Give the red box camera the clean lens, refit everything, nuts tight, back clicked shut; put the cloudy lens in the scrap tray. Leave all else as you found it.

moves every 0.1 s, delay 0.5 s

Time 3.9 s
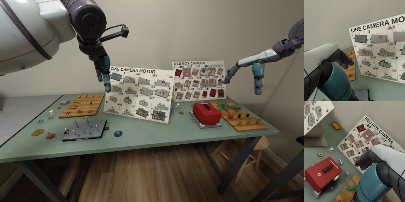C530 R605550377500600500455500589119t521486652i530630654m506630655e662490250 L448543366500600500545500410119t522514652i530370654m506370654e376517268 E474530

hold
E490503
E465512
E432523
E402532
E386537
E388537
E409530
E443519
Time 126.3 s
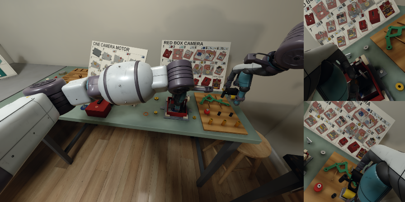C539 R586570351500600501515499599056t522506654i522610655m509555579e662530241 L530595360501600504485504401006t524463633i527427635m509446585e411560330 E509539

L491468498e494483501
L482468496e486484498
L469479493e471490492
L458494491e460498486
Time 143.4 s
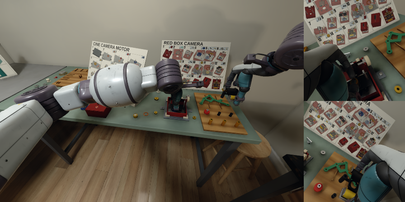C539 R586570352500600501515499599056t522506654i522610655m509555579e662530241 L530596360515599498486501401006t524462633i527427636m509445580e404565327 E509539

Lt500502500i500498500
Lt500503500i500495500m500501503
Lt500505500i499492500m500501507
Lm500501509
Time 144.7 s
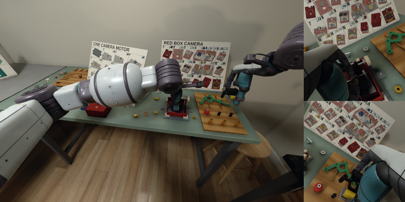C539 R586570351500600501515499599056t522506654i522610655m509555579e662530241 L530595360515599498486500401014t524466633i526418636m509446593e404565327 E509539

L457497492501500503500e462496487
L454500492e458499483
L454503492e454501479
L455503492e453500476
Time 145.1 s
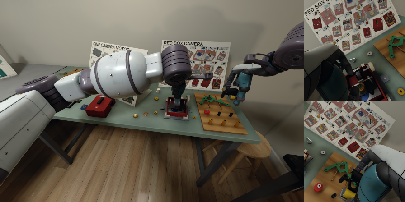C539 R586570352500600501515499599056t522506654i522610655m509555579e661530241 L528584360505600503485504401019t524470633i525414635m509446593e408557330 E509539

L455504492e455500474
L457508492e458501473
L468519494
L481530497
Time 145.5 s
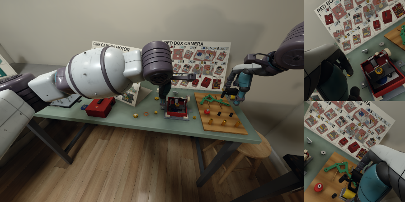C539 R586570351500600501515499599056t522506654i522610655m509555579e662530241 L510582356501600505485505401020t524470633i525414635m509446593e395553325 E509539

L492530499
L498522500
L500512500
hold
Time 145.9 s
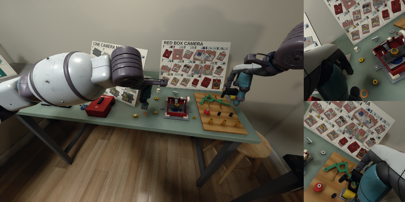C539 R586570351500600501515499599056t522506654i522610655m509555579e662530241 L491585353501600505485505401020t524470633i525414635m509446593e375554314 E509539

hold
hold
L504508503
L507516505e505506503
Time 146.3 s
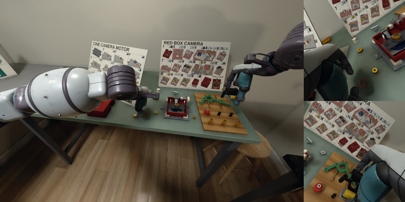C539 R586570351500600501515499599056t522506654i522610655m509555579e662530241 L487596352501600504485504401020t524470633i525414635m509446593e369559308 E509539

L507517505e505506503
L505513504e504505502
L502511502
L500508501
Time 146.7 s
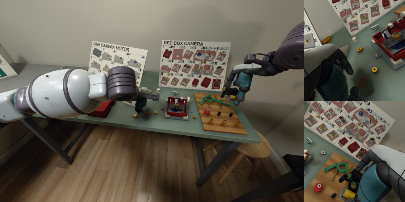C539 R586570351500600501515499599056t522506654i522610655m509555579e662530241 L487597352501600504485504401020t524470633i525414635m509446593e369560308 E509539

L500504500
hold
hold
L500501500
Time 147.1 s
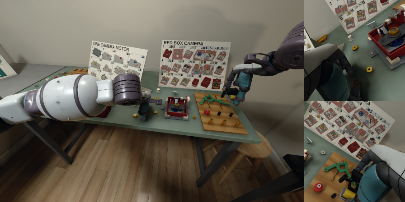C539 R586570351500600501515499599056t522506654i522610655m509555579e661530241 L490604354501600504485504401020t524470633i525414635m509446593e371562309 E509539

hold
L500502500
hold
L500501500
Lt500500501
Lt500497500i501503500
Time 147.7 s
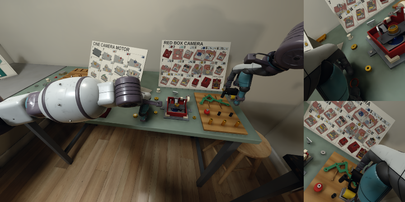C539 R586570351500600501515499599056t522506654i522610655m509555579e662530241 L490605354501600504485504401020t524470633i525414635m509446593e371564309 E509539

Lt500493500i501507500
Lt500490500i501510500
Lt500490500i501510500
Li500504500
Lt500506500i500501500
Lt500504499i500503498m500500497
Lt500503499i501503498m500501496
L500500500t500499500i501504499
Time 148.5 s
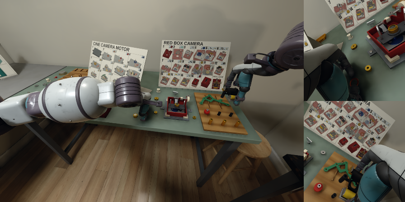C539 R586570351500600501515499599056t522506654i522610655m509555579e662530241 L490605354501600504485504401011t524465633i526420635m509446593e371564309 E509539

Lt500498500m500500496
Lm500500496
Lt500497499i500504499m500500496
Lm500500496
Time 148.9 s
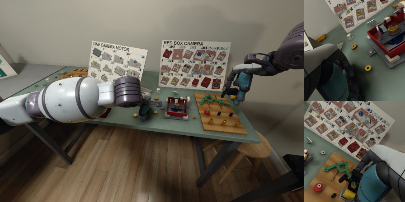C539 R586570351500600501515499599056t522506654i522610655m509555579e662530241 L490605354501600504485504401009t524464633i526423635m509446593e371564309 E509539

L500497500m500500496
L500492500i501505498
L500486500m500499498
L500482500
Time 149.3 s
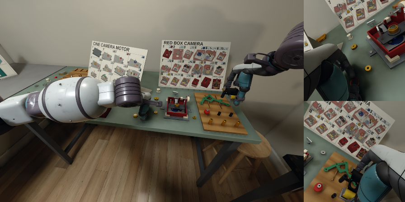C539 R586570351500600501515499599056t522506654i522610655m509555579e662530241 L490605354501600504485504401008t524464633i527425635m509446587e371564309 E509539

L500473500
L501463500e503481507
L509459501e511478513
L523462502
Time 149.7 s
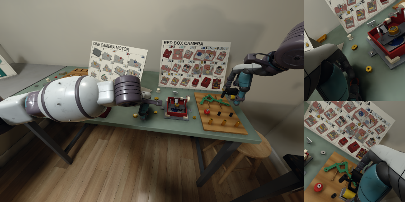C539 R586570351500600501515499599056t522506654i522610655m509555579e662530241 L490604354501600504485504401008t524464633i526425636m509446583e372563309 E509539

L536474503
L545488505
L549497505e548498526
L550499504e547496523
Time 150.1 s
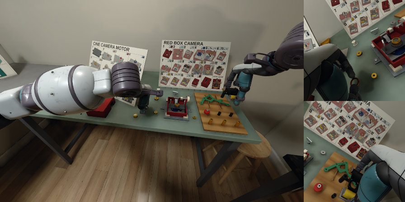C539 R586570351500600501515499599056t522506654i522610655m509555579e662530241 L490592354501600504485504401009t524464633i527425636m509445582e372558311 E509539

L545503503
L538513503
L525520503
L509523502
